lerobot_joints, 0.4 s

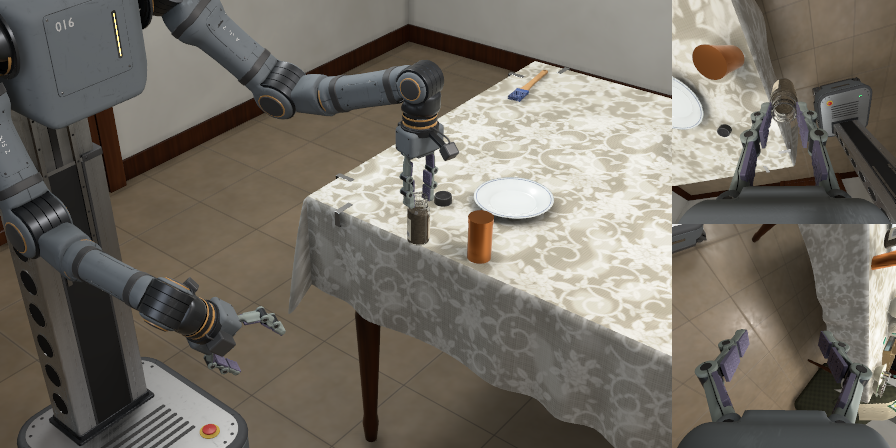R joints 21 -2 73 39 -88 28, 547 -52 67, 8 65 -75, 42 67 62, 91. L joints 32 24 78 22 -111 -19, 550 381 162, -1 0 -100, -24 -97 0, 33. Torso joints 756. Camera 1485 -843 1088, -58 61 -54, 74 67 -4
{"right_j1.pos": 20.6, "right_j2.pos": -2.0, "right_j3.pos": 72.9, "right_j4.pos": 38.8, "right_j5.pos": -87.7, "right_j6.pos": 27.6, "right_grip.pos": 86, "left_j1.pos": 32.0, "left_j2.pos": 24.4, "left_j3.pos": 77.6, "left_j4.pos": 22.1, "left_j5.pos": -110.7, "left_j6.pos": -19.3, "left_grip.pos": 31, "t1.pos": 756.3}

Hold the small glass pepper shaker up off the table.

{"right_j1.pos": 19.7, "right_j2.pos": -2.5, "right_j3.pos": 69.0, "right_j4.pos": 52.5, "right_j5.pos": -80.7, "right_j6.pos": 36.9, "right_grip.pos": 83, "left_j1.pos": 39.1, "left_j2.pos": 10.7, "left_j3.pos": 69.5, "left_j4.pos": 8.6, "left_j5.pos": -108.5, "left_j6.pos": -23.8, "left_grip.pos": 22, "t1.pos": 756.3}
